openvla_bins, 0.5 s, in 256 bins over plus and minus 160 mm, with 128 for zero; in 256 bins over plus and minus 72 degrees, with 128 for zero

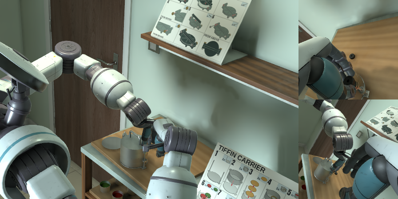R 33 163 1523, -12 60 79, -10 -80 59, 33, tips 22 31 153, 34 84 154, 9 85 154. L -15 194 1925, -7 88 47, -21 45 -87, 18, tips 21 -38 153, 33 -76 155, 9 -77 154. Base. Camera 2075, 7 -88 -47

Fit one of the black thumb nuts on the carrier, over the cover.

128 128 128 128 128 128 71 128 128 128 128 128 128 128 128 128 128 132 130 124 177 154 7 128 128 128 128 128 128 128 128 128 128 128 128
